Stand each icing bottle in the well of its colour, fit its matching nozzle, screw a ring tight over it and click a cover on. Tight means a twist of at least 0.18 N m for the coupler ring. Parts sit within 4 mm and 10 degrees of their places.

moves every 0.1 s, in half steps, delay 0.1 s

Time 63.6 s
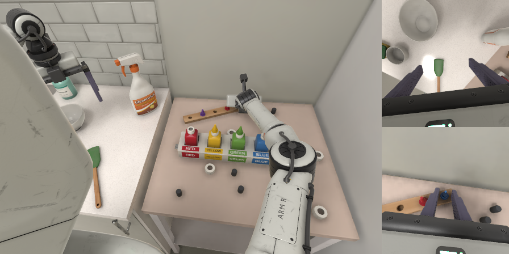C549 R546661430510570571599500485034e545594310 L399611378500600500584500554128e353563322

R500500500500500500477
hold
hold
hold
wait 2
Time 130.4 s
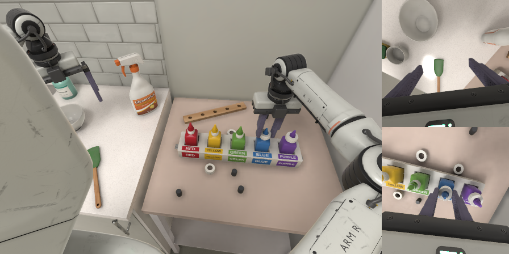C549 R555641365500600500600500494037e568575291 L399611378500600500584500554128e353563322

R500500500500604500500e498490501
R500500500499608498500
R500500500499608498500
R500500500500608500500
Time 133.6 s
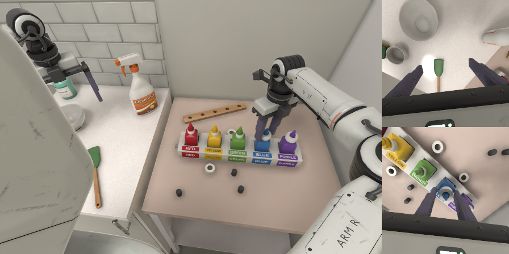C549 R555641365500600500590500543048e566568291 L399611378500600500584500554128e353563322

R502500499500454500500e500496500
R502500499500408500500
R500500500500392500500
R500502500500392500500
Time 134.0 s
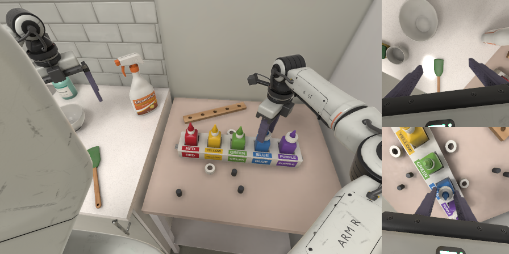C549 R555641365500600500563500578048e566567291 L399611378500600500584500554128e353563322

R500500500500392500500
R500500500500392500500
R498500501500392500500
R500500500500392500500
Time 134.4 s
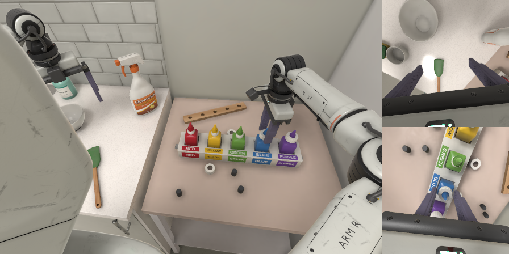C549 R555641365500600500485500599048e567570291 L399611378500600500584500554128e353563322

R500500500500394500500e501500497
R500500500500394500500
R500500500500392500500
R500500500500392500500
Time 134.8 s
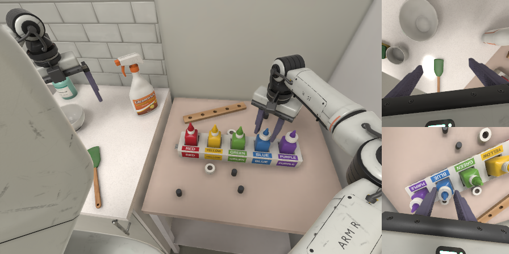C549 R555641365500600500418500557048e567570291 L399611378500600500584500554128e353563322

R500500500501392502500
R500500500500392500500
R500500500500392500500e500500500
R500500500500392500500
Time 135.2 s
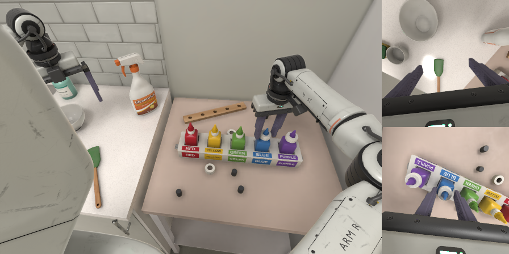C549 R555641365500600500402500478048e567572291 L399611378500600500584500554128e353563322

R500500500500392500500
R500502500500394500500
R500500500500394500500
R500500500500392500500
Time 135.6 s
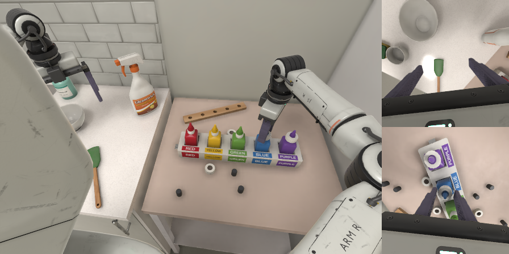C549 R555641365500600500449500414048e568573291 L399612378500600500584500554128e353563322

R500500500500392500500e500500500
R500500500500392500500
R500500500500392500500
R500500500499392498500
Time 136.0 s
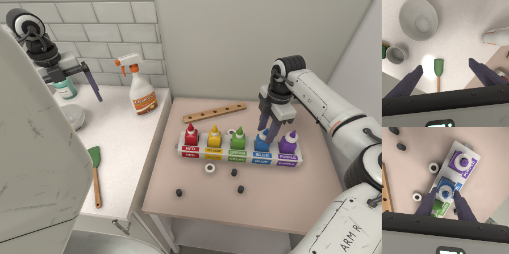C549 R555641365500600501529501404048e568574291 L399612378500600500584500554128e353563322

R500500500500392500500
R500500500500392500500
R502500499499394498500e498498501
R498500501500400500500
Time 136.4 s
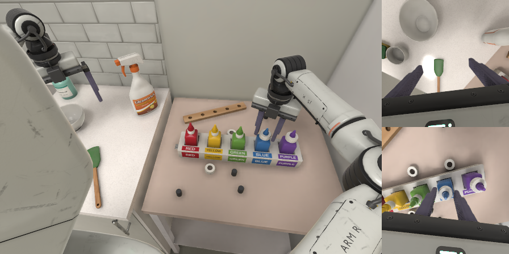C549 R555641365500600500590500457048e568575291 L399611378500600500584500554128e353563322

R498500501500438500500
R502500499500478500500
hold
R500500500500502500475
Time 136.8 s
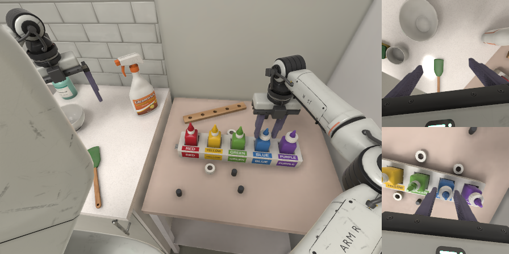C549 R555641365500600500600500494048e568575291 L399611378500600500584500554128e353563322

hold
hold
hold
hold
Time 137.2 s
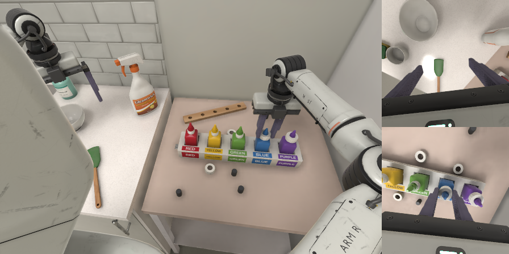C549 R555641365500600500600500493036e568575291 L399611378500600500584500554128e353563322

hold
R500500500500506500500
R500500500500540500500
R500500500500578500500
R500500500500596500500
